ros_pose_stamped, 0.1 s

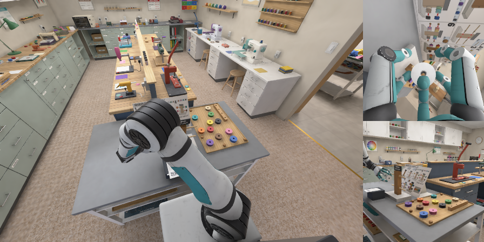R 557 188 150, 60 -57 -56, 0 -70 72, 57, tips 0 -53 147, 50 -17 147, 19 30 148, 12 -17 94, -33 -11 148. Base. Camera 20 166 843, 67 -20 -71, -28 -96 0
pose: {position: {x: 0.5567, y: 0.1884, z: 0.1501}, orientation: {x: 0.874, y: 0.123, z: 0.293, w: 0.369}}
gripper: {position: 0.0569}
thumb: {thumb_x: 0.0000, thumb_y: -0.0530, thumb_z: 0.1469}
index: {index_x: 0.0503, index_y: -0.0166, index_z: 0.1466}
middle: {middle_x: 0.0193, middle_y: 0.0295, middle_z: 0.1478}
ring: {ring_x: 0.0125, ring_y: -0.0170, ring_z: 0.0936}
little: {little_x: -0.0335, little_y: -0.0112, little_z: 0.1479}
base: {forward: 0.0000, left: 0.0000, turn_left: 0.000}

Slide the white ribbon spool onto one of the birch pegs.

pose: {position: {x: 0.5283, y: 0.1903, z: 0.1371}, orientation: {x: 0.871, y: 0.150, z: 0.265, w: 0.386}}
gripper: {position: 0.0417}
thumb: {thumb_x: 0.0000, thumb_y: -0.0534, thumb_z: 0.1471}
index: {index_x: 0.0506, index_y: -0.0166, index_z: 0.1466}
middle: {middle_x: 0.0135, middle_y: 0.0246, middle_z: 0.1456}
ring: {ring_x: 0.0126, ring_y: -0.0170, ring_z: 0.0933}
little: {little_x: -0.0269, little_y: -0.0067, little_z: 0.1457}
base: {forward: 0.0000, left: -0.0001, turn_left: 0.000}
